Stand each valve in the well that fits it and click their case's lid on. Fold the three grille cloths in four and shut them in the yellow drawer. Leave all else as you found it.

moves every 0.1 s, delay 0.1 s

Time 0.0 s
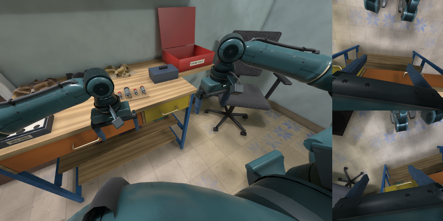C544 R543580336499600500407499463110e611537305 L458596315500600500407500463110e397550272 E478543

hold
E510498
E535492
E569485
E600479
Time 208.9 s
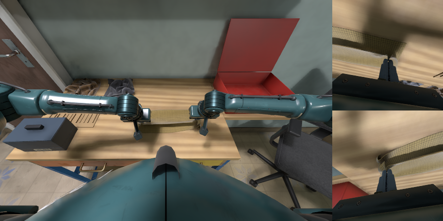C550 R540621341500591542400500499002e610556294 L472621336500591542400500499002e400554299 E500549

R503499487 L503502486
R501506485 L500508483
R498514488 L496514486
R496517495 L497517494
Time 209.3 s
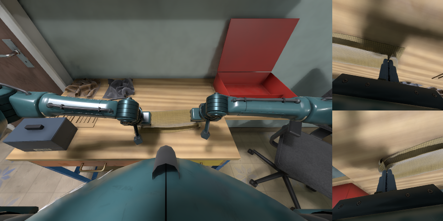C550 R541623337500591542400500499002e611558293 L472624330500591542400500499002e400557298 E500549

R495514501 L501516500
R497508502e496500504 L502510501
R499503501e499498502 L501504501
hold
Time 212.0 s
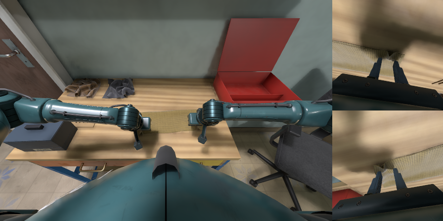C550 R540625336500591542400500499032e610558294 L472625330500591542400500499032e399557298 E500549

R507478506 L483467505
R511475508 L475462508
R516475512 L468461510
R518477514 L467463510
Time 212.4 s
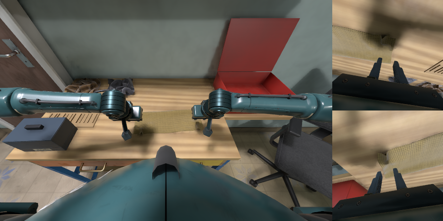C550 R544615340500591542400500499032e614553291 L461610333500591542400500499032e390548291 E500549

R517482513 L471469509
R513486511 L477476507
R509491507 L485485505
R505495504 L492492503
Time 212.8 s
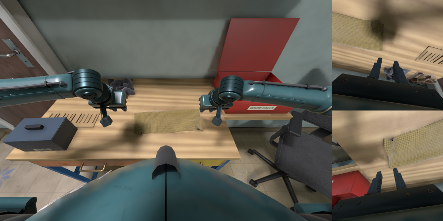C550 R550609345500591542400500499032e617549288 L451599336500591542400500499032e382543283 E500549

hold
hold
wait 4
R500501500
hold
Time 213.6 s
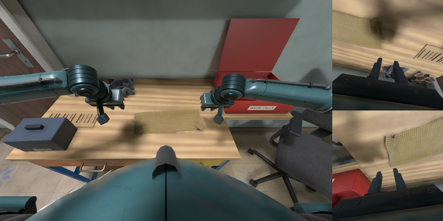C550 R551608345500591542400500499032e617549288 L451598336500591542400500499032e382542283 E500549

hold
hold
R499500500500499500500
R499501500500498500500 L499500500e501496500
R499502500500494500500 L496499501
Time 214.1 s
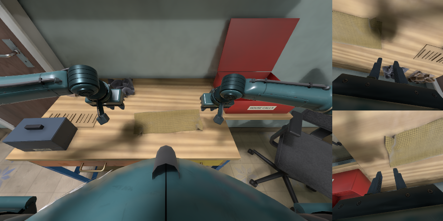C550 R550609345499591542400500498032e617549288 L451598336500591542400500499032e382542283 E500549

R499503500500491500500 L494498502
R499504500500487500500 L492498502
R498504501500484500500 L491497502
R498505501500482500500 L489497502
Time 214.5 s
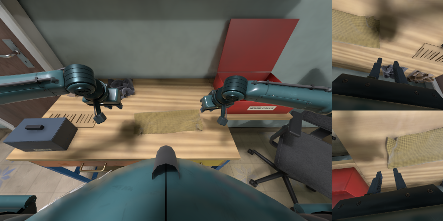C550 R550611345492591541402500479032e619550286 L447598337500591542400500499032e380542280 E500549

R498506500500482501500e505497494 L488497502
R498506500500482501500 L489497502
R498505500500482500500 L489497502
R498506500500481500500 L489497503
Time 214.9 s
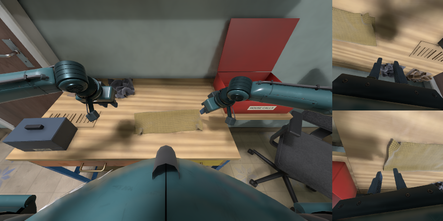C550 R549613345480591537412500453032e621549284 L442596338500591542400500499032e378541276 E500549

R498506500500481500500 L488497503
R498506499500482500500 L489497502
R498506499500482500500 L489497502
R498506499500481500500 L489497502
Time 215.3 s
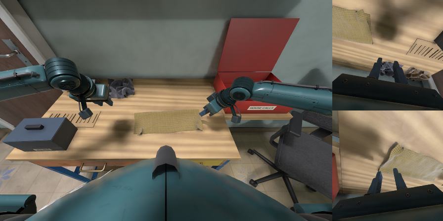C550 R548615345471591530428500431032e621550283 L437595339500591542400500499032e376541273 E500549

R498506500500481500500 L488497502
R498506500500481500500 L488497503
R498506499500481500500 L489497503
R499505499500482500500 L489497502
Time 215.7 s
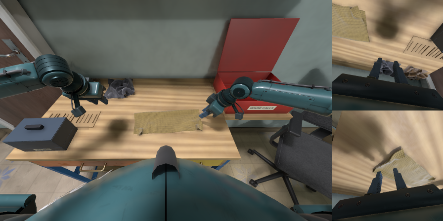C550 R547618345463591521450500413032e621551284 L432594340500591542400500499032e374541270 E500549

R499505499500482500500 L489497502
R499505499500481500500e496501505 L489497502
R499506499500481501503e495501506 L489497502
R499506499501482500500 L489497503
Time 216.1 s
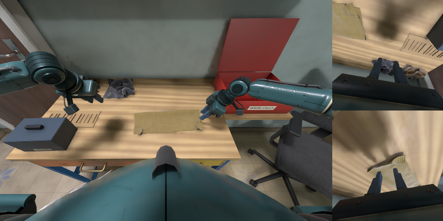C550 R547620344459591510476500403035e619552286 L428592341500591542400500499032e373541266 E500549

R499506498500483500500 L489498503
R499504499500486500500 L491498502
R500503500500489500500 L494498501
R500502500500493500500 L496499500
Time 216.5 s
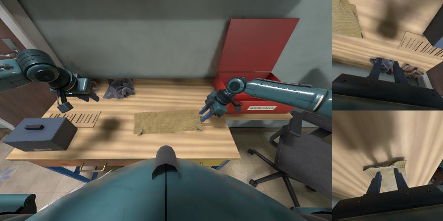C550 R546623344458591501498500400035e617554288 L424591342500591542400500499032e372541264 E500549

R500502500500496500500 L497500500
hold
hold
hold
R496507501
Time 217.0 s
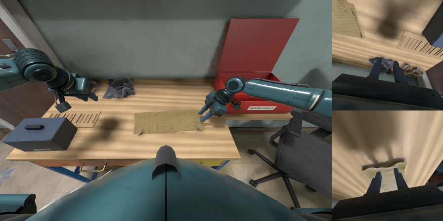C550 R546623344458591499501500400035e616554289 L423591342500591542400500499032e372541264 E500549

R492516503
R490520503
R491518502
R494511500500500500497
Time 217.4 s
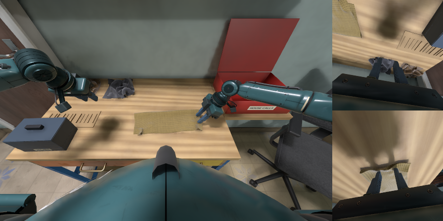C550 R543629345458591499501500400035e612558291 L423591342500591542400500499032e372541264 E500549

hold
hold
hold
hold
R500504500500500500497
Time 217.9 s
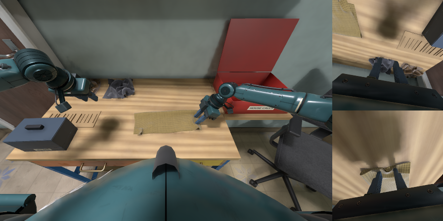C549 R542630345457591499501500400032e612558292 L423591342500591542400500499032e372541264 E500549

hold
hold
hold
R500504499500500499494
hold
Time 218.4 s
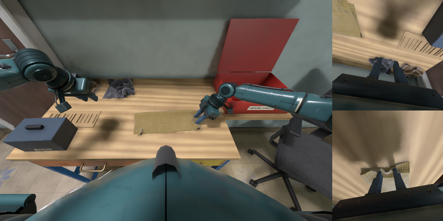C549 R542630345457590499501500400025e612558292 L423591342500591542400500499032e372541264 E500549

hold
hold
R501504500500500500495
hold
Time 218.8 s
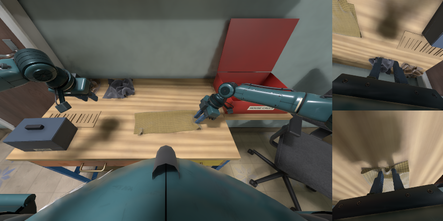C549 R542630345458591499501500400019e612558292 L423591342500591542400500499032e372541264 E500549

hold
hold
R501504499500500500495
hold
hold
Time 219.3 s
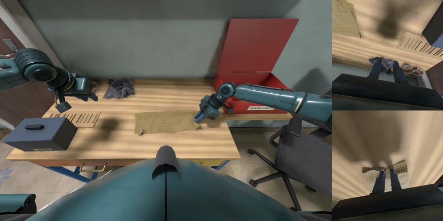C549 R542630345457590499501500400015e612558292 L423591342500591542400500499032e372541264 E500549

hold
R501504500500500499495
hold
R500504499
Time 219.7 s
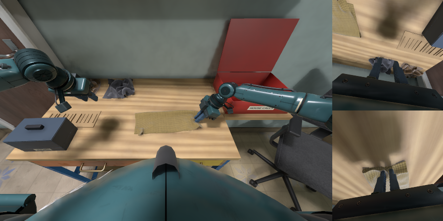C549 R542630345457591500501500400011e612558292 L423591342500591542400500499032e372541264 E500549

hold
R500504499500500500496
hold
hold
hold
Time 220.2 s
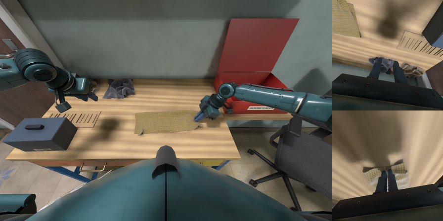C549 R542630345457590500501501400005e612558292 L423591342500591542400500499032e372541264 E500549

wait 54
R502502497
R504499496
R510493493
R517486489500500499495e515488487
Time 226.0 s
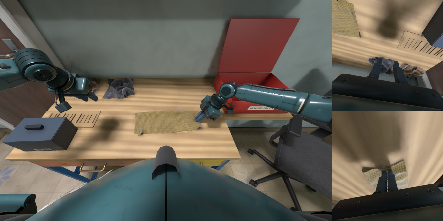C550 R544629344458591500501500400004e614557290 L423591342500591542400500499032e372541264 E500549

R526483484500500500500e521487479
R535485480e525489471
R542489481e525490467
R544493484
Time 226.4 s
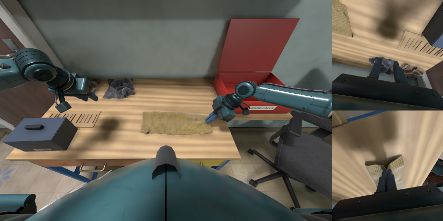C550 R558623336458591500501500400002e624552278 L423591342500591542400500499032e372541264 E500549

R539495490
R532497494
R521499498
R511499499
